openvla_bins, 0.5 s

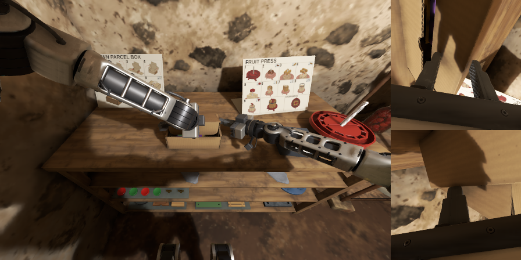R 118 -39 586, -73 -24 64, -65 54 -54, 0. L 5 -23 522, 20 7 98, -1 -100 7, 45. Base. Head 0 45. Camera 1281, 0 -71 -71

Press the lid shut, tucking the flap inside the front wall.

128 125 125 128 128 128 1 128 132 129 129 128 129 102 128 128 128 128 128
